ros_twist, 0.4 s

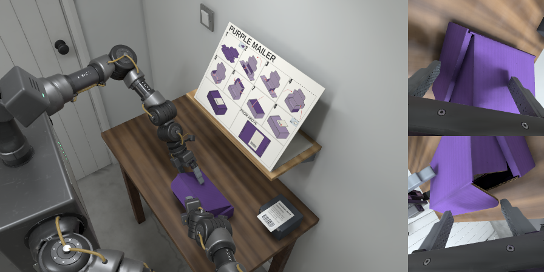R 443 -68 118, 16 66 -73, -18 -71 -68, 76. L 522 78 81, 15 -54 -83, 23 -80 56, 108. Base. Camera 181 -644 1212, 32 59 -74, 88 -48 0

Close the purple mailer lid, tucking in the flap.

right_twist: {linear: {x: -0.044, y: 0.068, z: -0.079}, angular: {x: -0.04, y: 0.02, z: -0.48}}
right_gripper: {position: 0.076}
left_twist: {linear: {x: 0.000, y: -0.002, z: -0.002}, angular: {x: 0.00, y: 0.00, z: 0.00}}
left_gripper: {position: 0.108}
cmd_vel: {linear: {x: 0.000, y: 0.000}, angular: {z: 0.000}}
